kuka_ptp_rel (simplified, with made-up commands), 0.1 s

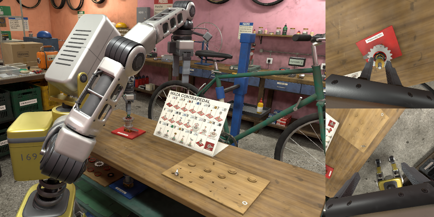R joints 150 -12 -132 39 -16 111 -138, 403 26 497, 0 0 -100, 0 -100 0, 110. L joints 48 90 -45 52 -92 92 149, 285 713 144, 0 0 -100, -12 99 0, 32. Torso joints 407. Base. Camera 153 -822 661, 21 93 -31, 98 -21 3

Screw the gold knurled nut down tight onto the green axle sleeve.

L: PTP_REL {A1 0.01, A2 0.02, A3 0.00, A4 0.02, A5 0.01, A6 0.00, A7 0.21}
L: GRIP(0.0)
